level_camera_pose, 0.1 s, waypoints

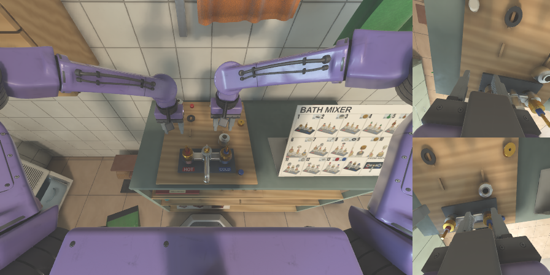R 62 461 346, 0 100 0, 100 0 0, 44. L -130 511 366, -1 100 -1, 100 1 2, 51. Base. Head 0 57. Camera 628, 0 84 54, 100 0 0
R515615336500600500600500500044 L467628341499600499600501502051 B500500500 E500500

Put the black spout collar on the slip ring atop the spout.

R533630356501600501600499500044 L477635369500600499600500502051 B500500499
